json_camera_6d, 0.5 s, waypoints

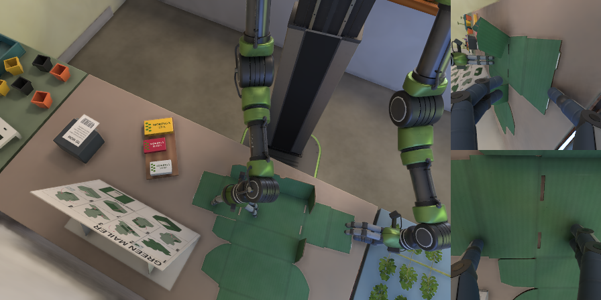R 31 196 1083, 0 44 90, 98 19 -9, 126, tips 0 -75 146, 12 74 147, -12 74 146. L 415 270 1017, -78 3 62, 55 51 66, 67, tips 0 42 145, 12 -42 147, -12 -42 147. Base. Camera 1936, 1 -44 -90
{"right": {"position": [0.031, 0.196, 1.083], "rotation": [0.214, -0.876, 0.432, 0.977, 0.193, -0.092], "gripper": 0.126, "thumb": [0.000, -0.075, 0.146], "index": [0.012, 0.074, 0.147], "middle": [-0.012, 0.074, 0.146]}, "left": {"position": [0.415, 0.270, 1.017], "rotation": [0.293, -0.859, 0.419, 0.547, 0.511, 0.663], "gripper": 0.067, "thumb": [0.000, 0.042, 0.145], "index": [0.012, -0.042, 0.147], "middle": [-0.012, -0.042, 0.147]}, "base": [0.000, 0.000, 0.000]}

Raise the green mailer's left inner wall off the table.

{"right": {"position": [0.031, 0.197, 1.092], "rotation": [0.213, -0.878, 0.429, 0.977, 0.193, -0.090], "gripper": 0.126, "thumb": [0.000, -0.075, 0.145], "index": [0.012, 0.075, 0.146], "middle": [-0.012, 0.074, 0.146]}, "left": {"position": [0.404, 0.264, 1.011], "rotation": [0.302, -0.857, 0.416, 0.421, 0.512, 0.749], "gripper": 0.071, "thumb": [0.000, 0.045, 0.146], "index": [0.012, -0.042, 0.147], "middle": [-0.012, -0.042, 0.147]}, "base": [0.000, 0.000, 0.000]}
